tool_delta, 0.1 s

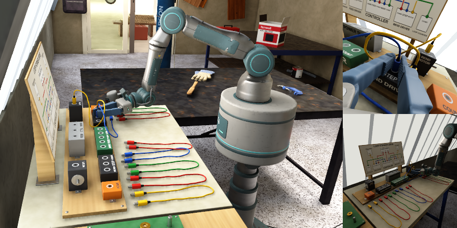R -290 588 1382, -83 15 -54, -54 0 84, 13. Base. Camera 655, 3 38 92, 100 -7 0

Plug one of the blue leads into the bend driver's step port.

R500500499500500500487 B500500500
